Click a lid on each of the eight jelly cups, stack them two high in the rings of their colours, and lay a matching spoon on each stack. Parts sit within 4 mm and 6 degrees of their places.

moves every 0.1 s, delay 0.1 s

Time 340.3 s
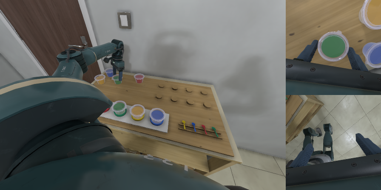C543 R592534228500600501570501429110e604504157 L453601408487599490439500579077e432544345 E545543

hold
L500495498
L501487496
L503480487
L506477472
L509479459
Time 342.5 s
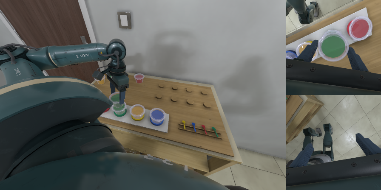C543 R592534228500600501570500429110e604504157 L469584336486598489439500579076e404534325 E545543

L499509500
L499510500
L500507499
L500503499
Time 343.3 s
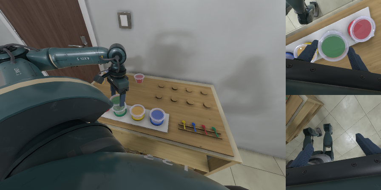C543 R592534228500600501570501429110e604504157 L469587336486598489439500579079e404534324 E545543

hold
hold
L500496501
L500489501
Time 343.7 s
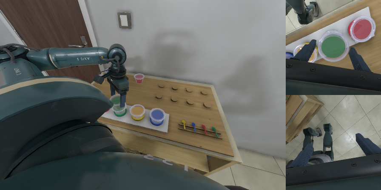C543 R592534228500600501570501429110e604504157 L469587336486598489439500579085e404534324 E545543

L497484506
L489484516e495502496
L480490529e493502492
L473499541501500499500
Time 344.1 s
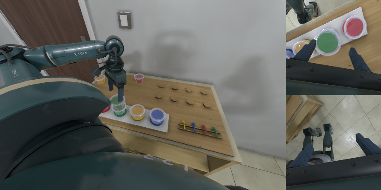C543 R592534228500600501570501429110e604504157 L464581343487599489439500579085e402535322 E545543

L468507547501500499500
L466510549501500499500
L467510550502500499500
L467510550502501499500
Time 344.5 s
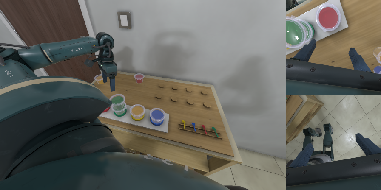C543 R592534228500600501570501429110e604504157 L450584365489599491438501579085e401533320 E545543

L467511549502501498500
L467511550502500498500
L468510550502500499500
L468511550502500499500
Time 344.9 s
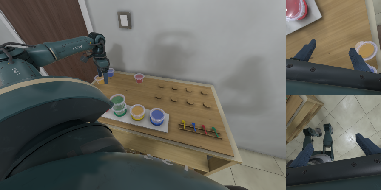C543 R592534228500600501570501429110e604504157 L436588386492599492439501579085e404535325 E545543

L469511547502500499500
L473511542
L480511532
L487511521
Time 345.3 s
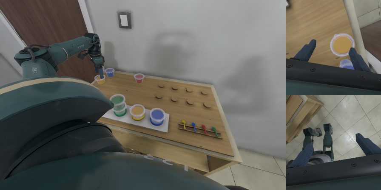C543 R592534228500600501570501429110e604504157 L424593404493600493438501579085e414539334 E545543

L493509512
hold
L500501501501500500500
hold
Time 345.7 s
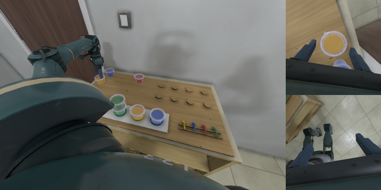C543 R592534228500600501570501429110e604504157 L422595407493600494439500579085e416540336 E545543

hold
L501508501
L500514502
L500515502
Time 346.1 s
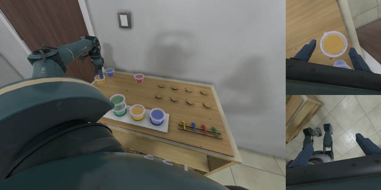C543 R592534228500600501570501429110e604504157 L422598407493600495439500579085e416540336 E545543

L500512500
hold
L500502500
hold
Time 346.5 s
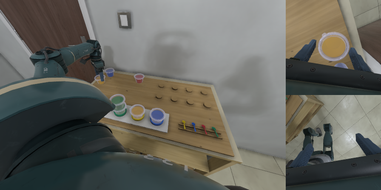C543 R592534228500600501570501429110e604504157 L422601407493600495439500579085e417541336 E545543

hold
L500499500500500500497
hold
L500500500
L500500500500500500497
hold
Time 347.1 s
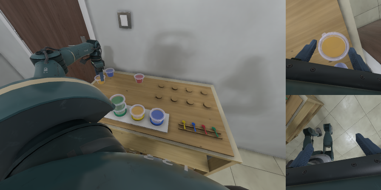C543 R592534228500600501570501429110e604504157 L422601407493600495439500579080e417541336 E545543

L500500500500500500497
hold
L500500500500500500497
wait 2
L501499500
L503490498
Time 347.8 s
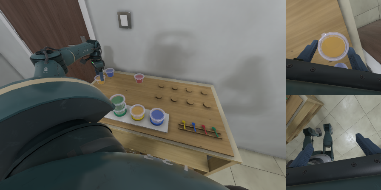C543 R592534228500600501570501429110e604504157 L422601407493600495438500579077e417541336 E545543

L506480494
L515475483
L526474471
L535476463
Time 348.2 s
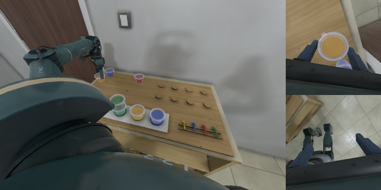C543 R592534228500600501570500429110e604504157 L427593402493600495439500579077e411537331 E545543

L539480458
L540482456
L541482455500500499500
L541482456
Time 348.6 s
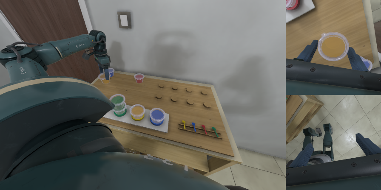C543 R592534228500600501570500429110e604504157 L443584384492600495439499579077e404534325 E545543

L541482456
L542482455
L542483455
L542483456
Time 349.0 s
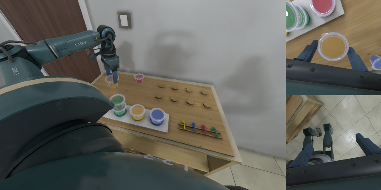C543 R592534228500600501570500429110e604504157 L461577364493600496439499579077e405534325 E545543

L542483456
L541482456
L541484455
Re500500500 L541492455e535507527
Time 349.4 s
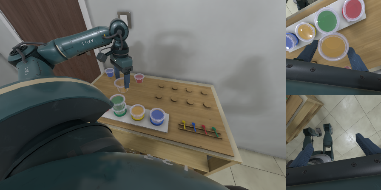C543 R592534228500600501570500429110e604504157 L479569345493600496439499579077e415537335 E545543

L539504459e535506525
L527522472
L514536485
L505534494
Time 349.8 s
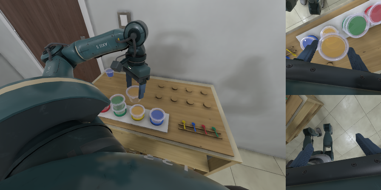C543 R592534228500600501570501429110e604504157 L492574331492600496439499579077e424540341 E545543

L501524498
L500512499
hold
hold
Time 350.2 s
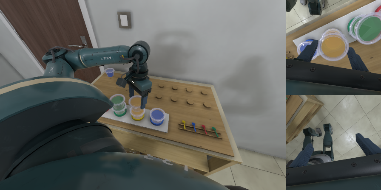C543 R592534228500600501570501429110e604504157 L493583330493600495439499579077e423541340 E545543

hold
L500504501
L500509501
L500510500
L500507500
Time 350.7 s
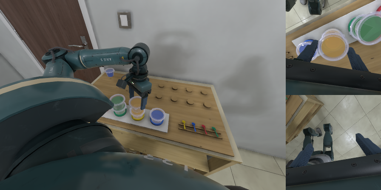C543 R592534228500600501570501429110e604504157 L493586330493600495439500579077e423542340 E545543

hold
hold
hold
L500501500500500500508
hold
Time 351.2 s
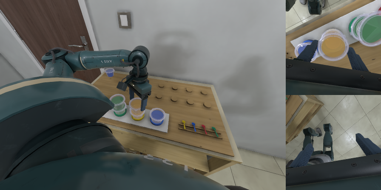C543 R592534228500600501570501429110e604504157 L493587330493600495439500579077e423542340 E545543

hold
hold
L500496500
L500489500
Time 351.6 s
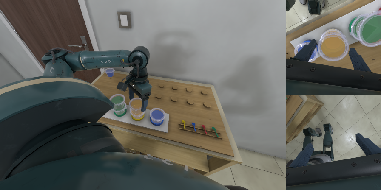C543 R592534228500600501570501429110e604504157 L493587330493600495439500579085e423542340 E545543

L500485507
L500484519500501500500
L500489533500504500500
L500498546500506500500
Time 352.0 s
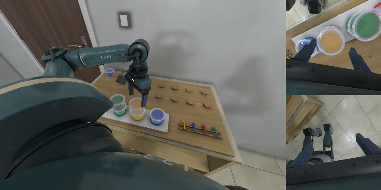C543 R592534228500600501570501429110e604504157 L493581336493600495440500580085e423541341 E545543

L500506554500508500500
L500509557500510500500
L500510558500510500500
L500510558500510500500
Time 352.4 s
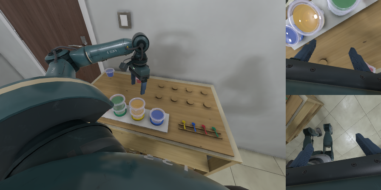C543 R592534228500600501570501429110e604504157 L493583359493600495451501587085e427543342 E545543

L500510557501511500500
L500510557501511500500e521502509
L500510557501511500500
L501510558501510500500
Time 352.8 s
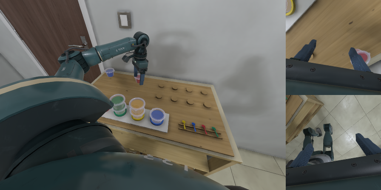C543 R592534228500600501570501429110e604504157 L493587384492600496465501594085e437545347 E545543

L501510554501509500500
L501510547501507500500
L500510536501505500500
L500511523
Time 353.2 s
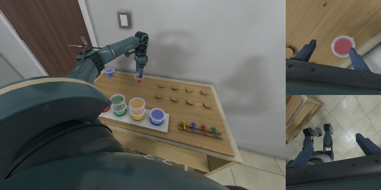C543 R592534228500600501570501429110e604504157 L493591406492600497476501597085e452545350 E545543

L500508512502501500500
L500504505
hold
hold
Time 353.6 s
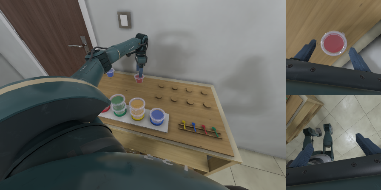C543 R592534228500600501570501429110e604504157 L493593411492600498478500597085e454546351 E545543

hold
L501508501
L501517501
L501518501
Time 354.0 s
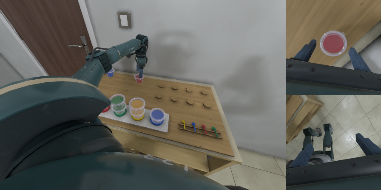C543 R592534228500600501570501429110e604504157 L493597411492600498478500597085e455547350 E545543

L500513500
L500506500
L500502500
hold
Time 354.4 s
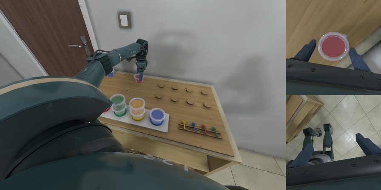C543 R592534228500600501570501429110e604504157 L493600411492600498478500597085e455548350 E545543

hold
L500500500500500500497
hold
L500500500500500500497
hold
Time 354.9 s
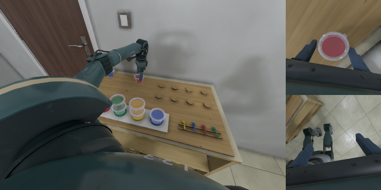C543 R592534228500600501570501429110e604504157 L493600411492600498478500597079e455548350 E545543

L500500500500500500497
hold
L500500500500500500497
hold
L500498500
L498490497
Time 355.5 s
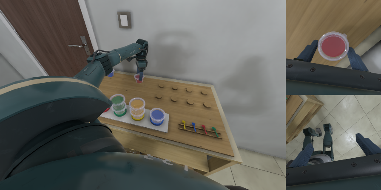C543 R592534228500600501570501429110e604504157 L493600411492600498478500597077e455548350 E545543

L494481492
L485477479
L475478466
L467484456
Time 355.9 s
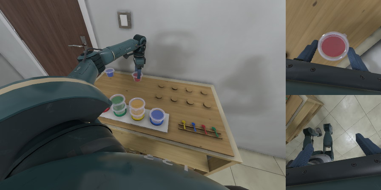C543 R592534228500600501570501429110e604504157 L487592402492600499478499598077e441546348 E545543

L464488450
L463489448
L464489448
L464490448
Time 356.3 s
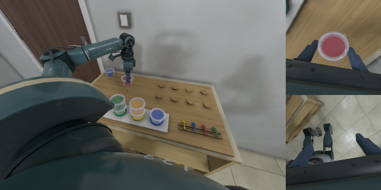C543 R592534228500600501570501429110e604504157 L471587380492600499478499598077e416540336 E545543

L463490448
L463490448e459480455
L464490449e464482451
L467492453
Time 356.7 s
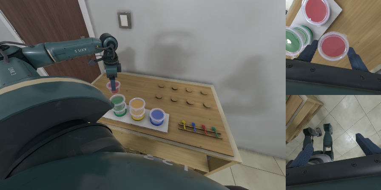C543 R592534228500600501570500429110e604504157 L455584357492600499478499597077e398531316 E545543

L471494459
L479499470
L487504482
L494503492
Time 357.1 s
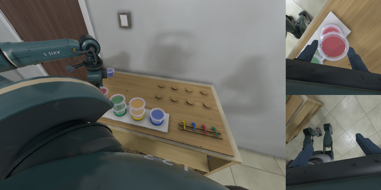C543 R592534228500600501570501429110e604504158 L446583344492600498478500597077e391525300 E545543

L498501497
hold
hold
L499505500
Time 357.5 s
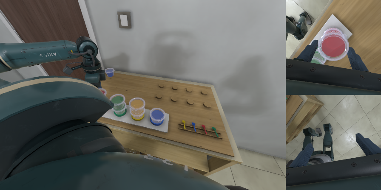C543 R592534228500600501570500429110e604504157 L445583343492600498478500597077e391525299 E545543

L499509500
L499509500
L500507500
L500504500
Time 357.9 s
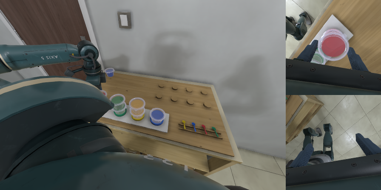C543 R592534228500600501570501429110e604504157 L445587343492600498477500597077e391525299 E545543

hold
hold
L500501500500500500508
hold
hold
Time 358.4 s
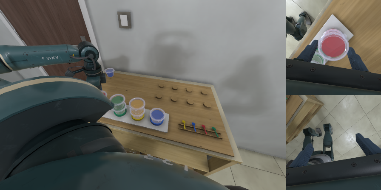C543 R592534228500600501570501429110e604504157 L445587343492600498478500597084e391525299 E545543

hold
L500496500
L500489500e499503499
L499484508500502500500e501504504
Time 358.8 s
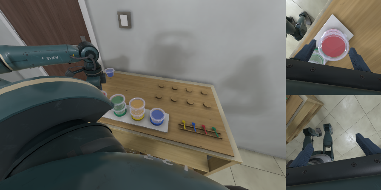C543 R592534228500600501570501429110e604504157 L445586343492600498478500597085e390525299 E545543

L498483522500504501500e503506513
L495490538501509502500
L493500552502517504500
L491507560502523505500
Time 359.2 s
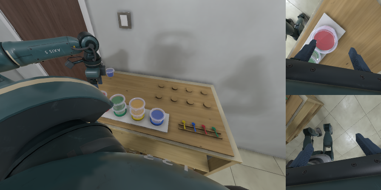C543 R592534228500600501570501429110e604504157 L443581355490599500488499599085e394528308 E545543

L491510563502526506500
L491510562502528506500
L491510561503529506500
L491510561503529506500
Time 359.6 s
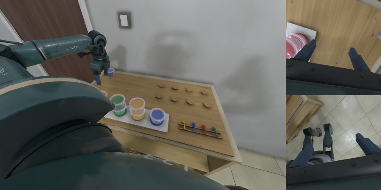C543 R592534228500600501570501429110e604504157 L440584382483598508528497596085e402532322 E545543

L492510560503528506500
L492509562503528506500
L492509563504528506500
L492511560503526505500
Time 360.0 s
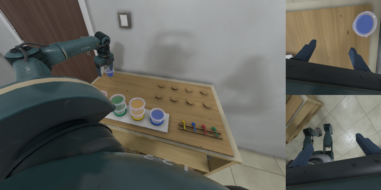C543 R592534228500600501570501429110e604504157 L436588409481596520565498576085e413539334 E545543

L493510555503521505500
L495510544503515504500
L497510528502509502500
L497508515
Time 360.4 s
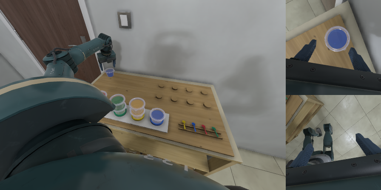C543 R592534228500600501570501429110e604504157 L433593430482594527583500556085e427544342 E545543

hold
L500501502
hold
hold
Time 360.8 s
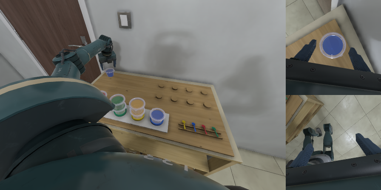C543 R592534228500600501570501429110e604504157 L433594432482594529584500554085e429545343 E545543

hold
L499507500
L499515500
L500516501
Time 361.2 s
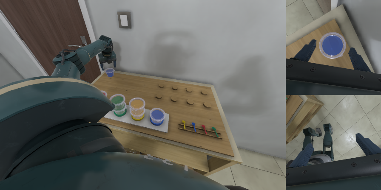C543 R592534228500600501570501429110e604504157 L433596432482594529584500554085e429546343 E545543

L500512500
L500506500
hold
hold
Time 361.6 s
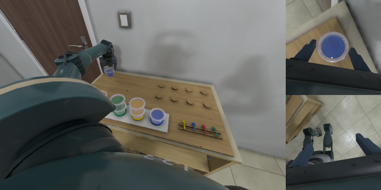C543 R592534228500600501570501429110e604504157 L433601433482594529584500554085e429547343 E545543

hold
L500500500500500500497
hold
hold
L500500500500500500497
